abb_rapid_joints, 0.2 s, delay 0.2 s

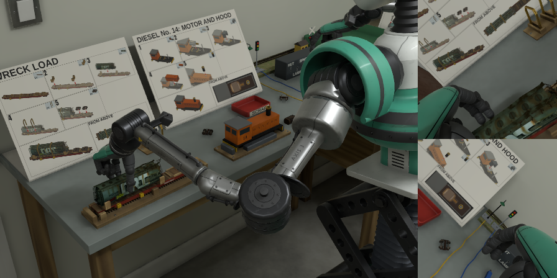R joints 90 83 -79 129 65 -55 38, 488 -245 164, 13 3 -99, 95 27 13, 60, tips 15 9 124, 24 84 126, 6 85 125, -10 40 66, -21 39 60. L joints -22 55 46 103 69 -71 -11, 398 560 69, -4 -1 -100, -100 -4 4, 49, tips 15 -15 125, 24 -78 126, 6 -79 126, -10 -41 62, -22 -39 57. Torso joints 219. Base. Camera -579 1026 786, 70 -52 -50, -61 -79 -2
T_ROB_R: MoveAbsJ [90.2,83.3,-79.3,129.1,64.6,-54.8,38.0], vmax, fine, tool0;
T_ROB_R: g_MoveTo 60.5;
T_ROB_R: Set_thumb [15.0,9.0,124.4];
T_ROB_R: Set_index [23.8,84.2,125.7];
T_ROB_R: Set_middle [6.0,84.8,125.1];
T_ROB_R: Set_ring [-9.8,40.3,65.9];
T_ROB_R: Set_little [-21.5,39.1,59.5];
T_ROB_L: MoveAbsJ [-22.2,55.0,46.5,102.9,69.4,-70.6,-11.0], vmax, fine, tool0;
T_ROB_L: g_MoveTo 48.8;
T_ROB_L: Set_thumb [14.8,-14.5,124.5];
T_ROB_L: Set_index [23.9,-78.1,125.7];
T_ROB_L: Set_middle [6.3,-78.6,125.6];
T_ROB_L: Set_ring [-10.3,-40.7,61.7];
T_ROB_L: Set_little [-21.5,-39.4,56.7];
Set_torso [218.8];
Set_base [0.0,0.0,0.0];

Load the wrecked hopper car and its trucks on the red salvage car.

T_ROB_R: g_MoveTo 60.2;
T_ROB_R: Set_thumb [14.9,9.2,124.4];
T_ROB_R: Set_index [23.8,84.0,125.7];
T_ROB_R: Set_middle [6.0,84.7,125.0];
T_ROB_R: Set_ring [-9.8,40.3,66.0];
T_ROB_R: Set_little [-20.9,39.5,58.7];
T_ROB_L: MoveAbsJ [-22.2,55.2,46.7,103.0,69.5,-70.9,-10.9], vmax, fine, tool0;
T_ROB_L: g_MoveTo 49.0;
T_ROB_L: Set_thumb [15.3,-14.8,124.5];
T_ROB_L: Set_index [24.1,-78.1,125.7];
T_ROB_L: Set_middle [5.9,-79.1,125.5];
T_ROB_L: Set_ring [-10.3,-40.6,65.5];
T_ROB_L: Set_little [-21.6,-38.7,59.6];
